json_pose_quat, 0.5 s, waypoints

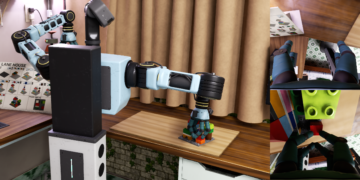R 267 -430 806, -18 5 -98, -48 -88 4, 14, tips 18 -11 129, 19 18 131, -19 4 130, -19 -6 130. L 451 352 1105, 0 0 -100, 0 -100 0, 112, tips 19 66 131, 19 -66 131, -19 -66 131, -19 66 131. Base. Camera -1283 -651 1453, 91 32 -27, 33 -94 1
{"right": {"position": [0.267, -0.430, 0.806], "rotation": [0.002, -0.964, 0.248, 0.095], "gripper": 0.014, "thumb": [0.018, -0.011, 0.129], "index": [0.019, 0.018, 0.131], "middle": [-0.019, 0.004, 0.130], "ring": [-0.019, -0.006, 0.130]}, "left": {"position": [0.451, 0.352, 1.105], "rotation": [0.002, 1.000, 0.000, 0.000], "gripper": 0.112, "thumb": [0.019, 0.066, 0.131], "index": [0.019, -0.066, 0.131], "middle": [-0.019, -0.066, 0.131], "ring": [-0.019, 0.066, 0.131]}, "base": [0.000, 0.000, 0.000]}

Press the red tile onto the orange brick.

{"right": {"position": [0.267, -0.433, 0.825], "rotation": [0.020, -0.964, 0.246, 0.097], "gripper": 0.019, "thumb": [0.019, -0.018, 0.131], "middle": [-0.019, 0.017, 0.131], "ring": [-0.019, -0.016, 0.131]}, "left": {"position": [0.453, 0.349, 1.106], "rotation": [0.001, 1.000, 0.000, -0.001]}}
